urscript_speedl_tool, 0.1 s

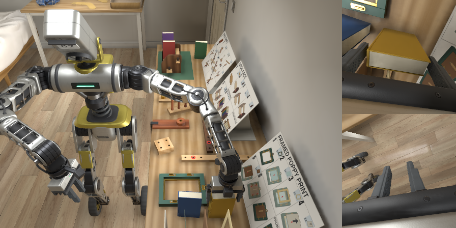R -315 803 523, 24 97 -4, -17 0 -99, 30. L 208 944 594, 0 100 0, 100 0 2, 110. Base. Camera 1068, 0 65 76, 100 0 0

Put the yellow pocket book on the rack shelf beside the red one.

speedl(in_tool([0.000, 0.000, 0.000, 0.00, 0.00, 0.00]), a=5) # right
rq_move(186) # right
speedl(in_tool([-0.002, -0.002, 0.004, 0.00, 0.00, 0.00]), a=5) # left
rq_move(68) # left
set_base([0.000, 0.000, 0.00])
